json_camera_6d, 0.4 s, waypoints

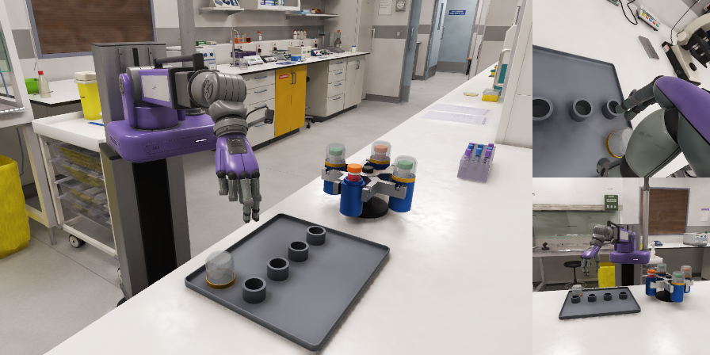R -37 54 740, 0 93 38, 26 37 -89, 61, tips 15 9 122, 24 85 123, 6 86 123, -9 32 79, -18 32 70. Base. Camera 454, 0 -93 -37
{"arm": {"position": [-0.037, 0.054, 0.740], "rotation": [0.967, -0.098, 0.236, 0.256, 0.366, -0.895], "gripper": 0.061, "thumb": [0.015, 0.009, 0.122], "index": [0.024, 0.085, 0.123], "middle": [0.006, 0.086, 0.123], "ring": [-0.009, 0.032, 0.079], "little": [-0.018, 0.032, 0.070]}, "base": [0.000, 0.000, 0.000]}

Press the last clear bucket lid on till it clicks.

{"arm": {"position": [-0.086, 0.119, 0.695], "rotation": [0.967, -0.094, 0.236, 0.254, 0.360, -0.898], "gripper": 0.061, "thumb": [0.015, 0.010, 0.122], "index": [0.024, 0.085, 0.123], "middle": [0.007, 0.086, 0.123], "ring": [-0.009, 0.032, 0.078], "little": [-0.018, 0.032, 0.071]}, "base": [0.000, 0.000, 0.000]}
